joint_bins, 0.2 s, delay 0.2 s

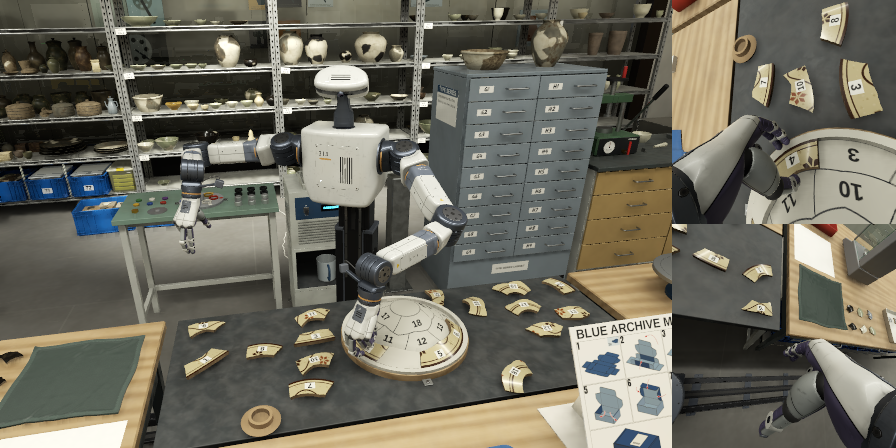R joints 64 79 -60 117 78 -82 36, 448 -370 206, -34 0 -94, 94 -1 -34, 96, tips 15 -12 123, 23 106 124, 6 106 125, -10 40 66, -21 39 60. L joints 65 35 -68 68 68 -77 3, 624 248 65, -38 20 -90, -81 41 43, 47, tips 15 -16 124, 24 -77 125, 6 -77 125, -10 -40 64, -22 -40 57. Torso joints 769. Base. Camera 1601 515 849, -86 -31 -40, -33 94 -2

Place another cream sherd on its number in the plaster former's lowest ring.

128 128 128 128 128 129 128 255 128 128 128 128 128 128 128 128 128 128 128 128 128 128 128 125 133 125 164 103 131 209 126 128 128 128 128 128 128 128 128 128 128 128 128 128 128 128 129 128 128 128
